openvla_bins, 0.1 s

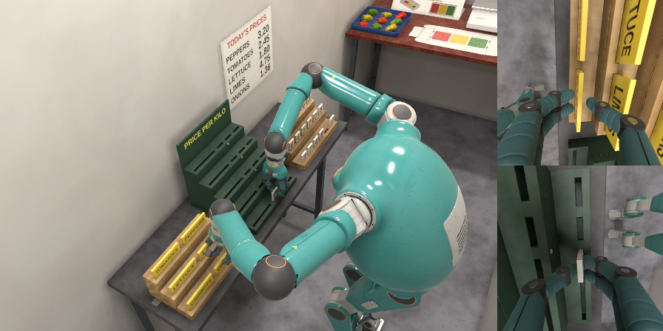R 97 92 1532, 4 71 71, 85 35 -40, 3, tips 0 -10 145, 12 10 146, -12 10 146. L -84 283 1308, -6 67 74, -84 -43 32, 17, tips 0 18 145, 12 -16 147, -12 -16 147. Base. Camera 1191, -7 -73 -68

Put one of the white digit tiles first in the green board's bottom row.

128 128 128 128 128 128 0 128 128 128 128 128 128 128 128 128 128 128 128 128 128 128 35 128 128 128 128 128 128 128 128 128 128 128 128
